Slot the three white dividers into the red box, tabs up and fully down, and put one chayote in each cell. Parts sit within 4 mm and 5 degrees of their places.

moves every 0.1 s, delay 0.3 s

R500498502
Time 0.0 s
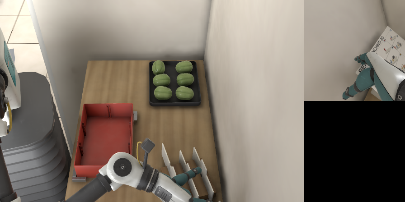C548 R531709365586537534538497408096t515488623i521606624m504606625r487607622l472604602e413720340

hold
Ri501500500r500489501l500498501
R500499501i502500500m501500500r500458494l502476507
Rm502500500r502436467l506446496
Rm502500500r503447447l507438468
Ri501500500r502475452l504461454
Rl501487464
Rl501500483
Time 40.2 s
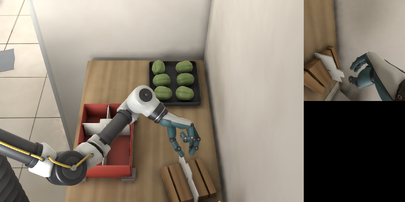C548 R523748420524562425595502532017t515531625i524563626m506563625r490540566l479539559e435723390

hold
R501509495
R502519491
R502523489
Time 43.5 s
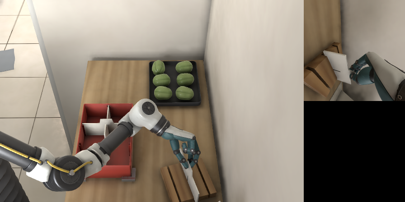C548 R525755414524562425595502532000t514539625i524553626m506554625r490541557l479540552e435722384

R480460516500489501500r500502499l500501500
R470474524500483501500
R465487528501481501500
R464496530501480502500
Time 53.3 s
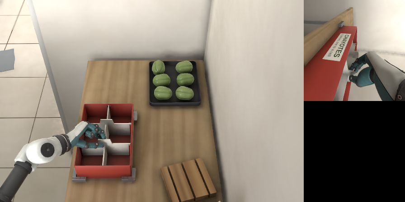C548 R451762440581558505503486599017t515531624i524564626m506564625r490540560l478540554e372743346

R499474501r500501503
R499472501r500500502l500500502
R499476501500501500500
R499481501
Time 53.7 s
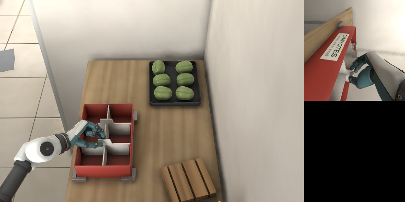C548 R451756440581558506503486599015t515532624i524562626m506562625r490541563l479539558e374742346

R499488501r500499501
hold
Rr500499501
hold
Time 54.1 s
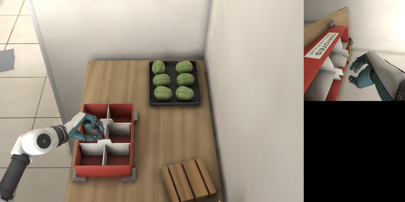C548 R451749440581558505504486599015t515532624i524562626m506562625r490541565l479539560e378741345

hold
Rt500499500i500502500m500499500
Rt500490502i499513502m500492494
Rt500474502i499529502m499482476
Rt501464500i496536499m500482460
Rt501466497i493531496m500490461
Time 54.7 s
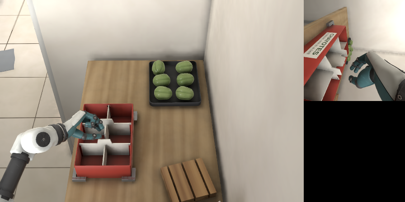C548 R451748439581558505504486599021t515527625i524569627m506557622r490540566l479539560e378741345

Rt500478496m501500474
Ri495507497m501501488
Rt500496499i498502499m501501494
hold
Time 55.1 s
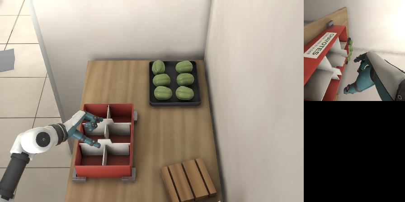C548 R451748439581558505504486599066t515492624i518604624m506543580r490540566l479539560e378741345

Rm500500499
hold
hold
hold
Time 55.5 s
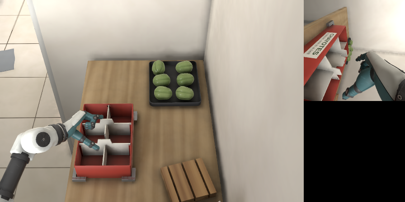C548 R451748439581558505504486599072t515488623i516606623m506543574r490540566l479539560e378741345

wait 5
R505497501497497503500t500503501i500494502
R510497502494494506500t500511501i500481502
R516496502491491508500t500511501
R518497501489490510500t500513500
R519496500488489512500t499511500
R518496498489489513500t500502500i500498500
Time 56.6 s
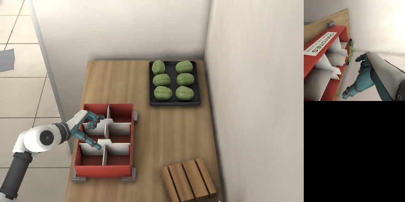C548 R454748440578563506499491600059t515495625i516594626m506543574r490540566l479539560e390735342

R518496495490489513500t500506501i500491500m500500498r500500499l500500499
R517498493490489513500t500502500i499498500m500500499r500501500l501500500
R517498490491488514500t500508500i500496500m500500499r500500499l500500499
R516498487492488514500t500501500i500503500m500500501r500500501l500500501
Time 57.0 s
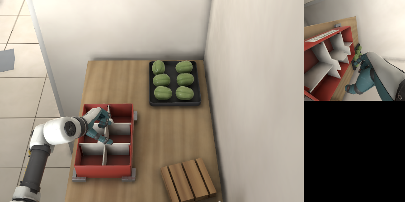C548 R463748438564577506482507598045t515504625i516585626m506543574r490540566l479539560e412714338

R516498483493489514500t500499500i500499500
R515500480494489514500t500499500i500502500
R514500476495488514500
R512500472496487515500
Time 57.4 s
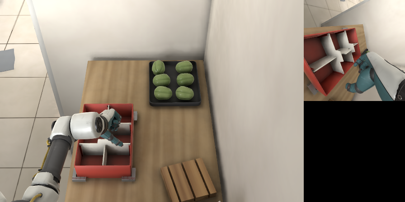C548 R469748434549587505466514593039t515510625i515583626m506543574r490540566l479539560e424691337

R511500468497487515500
R509502464498486515500
R507503460500486514500
R506503459501486513500
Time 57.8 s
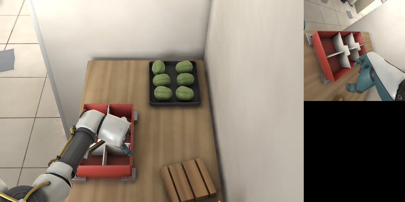C548 R475749421528596506446510584040t515509625i515584626m506543574r490540566l478539560e427686339

R504503461501487511500
R502504467501489509500
R501503474500492506500
R500501482500494504500
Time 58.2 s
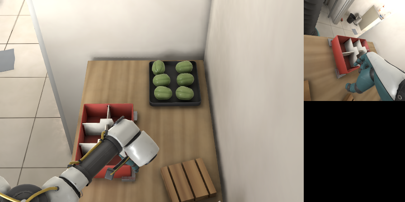C548 R478750405508599512430497572040t515509625i515584626m506543574r490540566l478539560e427690343

R498500491
R498499497499499501500
hold
hold
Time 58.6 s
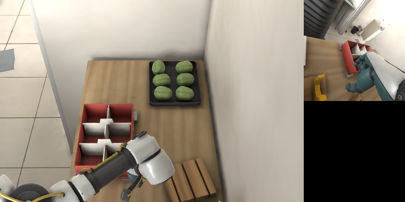C548 R479752397501599513424492565040t515509625i515584626m506543574r490540566l478539560e428693346

hold
hold
hold
R496498499
hold
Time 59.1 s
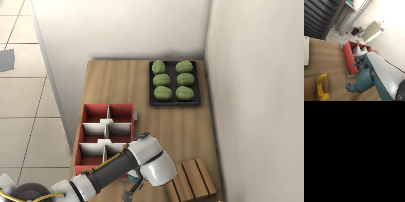C548 R479752397500599512424492565040t515509625i515584626m506543574r490540566l478539560e428693347

hold
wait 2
B502500501
B507499504
B514499508
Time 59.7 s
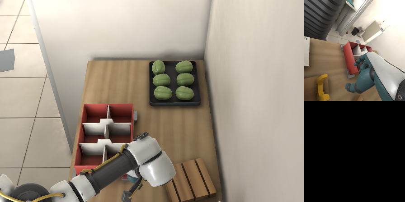C548 R478752397500599512424492565040t515509625i515584626m506543574r490540566l478539560e427693346

B520499512
B526499515
B531498517
B535497520
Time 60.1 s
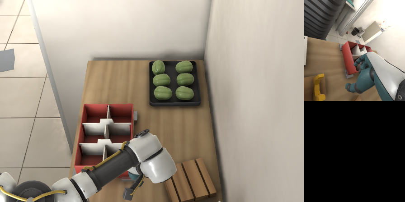C548 R481752404500599513423492563040t515509625i515584626m506543574r490540566l478539560e431693353

B540497522
B543498524
B546498526
B549498529
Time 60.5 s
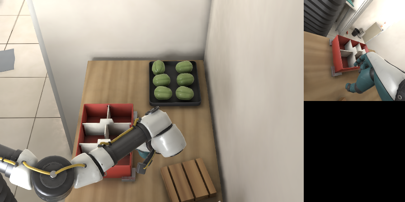C548 R487752424499599512420492559040t515509625i515584626m506543574r490540566l478539560e442693373

B551497529
B552497529
B552497530
B552498530
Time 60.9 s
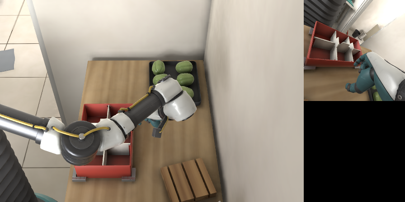C548 R495752455498599512415492553040t515509625i515584626m506543574r490540566l478539560e454693401

B551498529
B550497528
B548497527
B544498525
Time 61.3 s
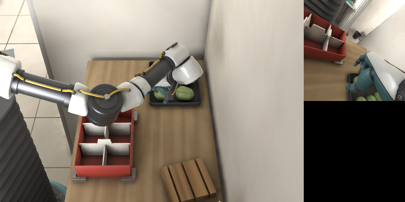C548 R501752495497599512411492544040t515509625i515584626m506543574r490540566l478539560e465693433

B540498523
B536498521
B532498518
B526498515
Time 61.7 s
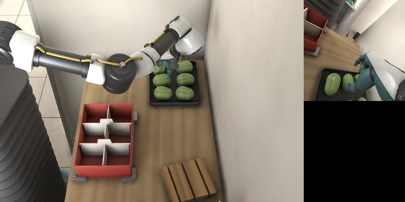C548 R503752523496599511408492538040t515509625i515584626m506543574r490540566l478539560e472693461

B521498512
B516499509
B510500506
hold
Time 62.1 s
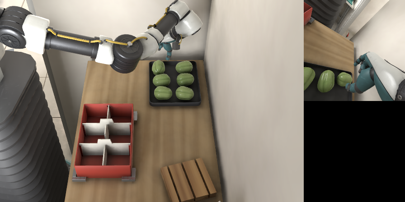C548 R503752546495599511406492532040t515509625i515584626m506543574r490540566l478539560e475692479

hold
hold
hold
hold
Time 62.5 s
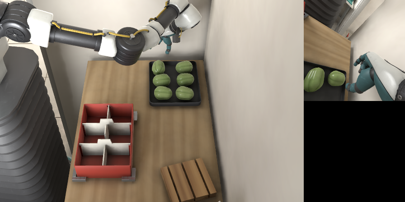C548 R503752550495599511405492531040t515509625i515584626m506543574r490540566l478539560e475692483

hold
hold
hold
hold
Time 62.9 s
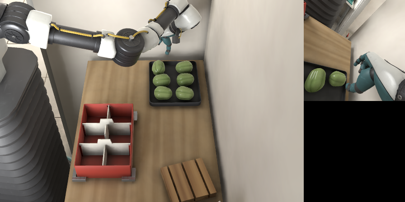C548 R503752549495599511405492532040t515509625i515584626m506543574r490540566l478539560e475693483

R498504497
R498510495
R498512495
R499508497
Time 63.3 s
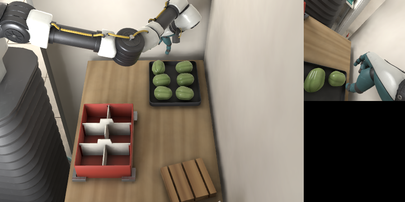C548 R503752549495599511405492531040t515509625i515584626m506543574r490540566l478539560e475693483

R499504498
hold
R498498499
hold
